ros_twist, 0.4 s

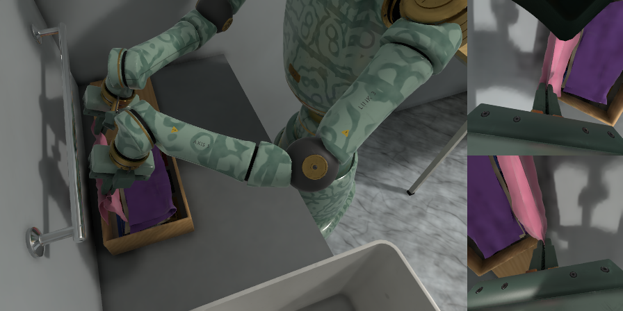R 659 -16 184, 52 -16 -84, 85 -3 53, 3. L 665 159 185, 52 -12 -85, -85 3 -52, 2. Base. Camera 540 583 782, -21 -55 -81, -94 35 -1

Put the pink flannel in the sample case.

right_twist: {linear: {x: 0.037, y: 0.000, z: -0.047}, angular: {x: 0.01, y: -0.04, z: 0.00}}
right_gripper: {position: 0.002}
left_twist: {linear: {x: 0.038, y: 0.000, z: -0.047}, angular: {x: -0.01, y: -0.01, z: 0.01}}
left_gripper: {position: 0.000}
cmd_vel: {linear: {x: 0.000, y: 0.000}, angular: {z: 0.000}}
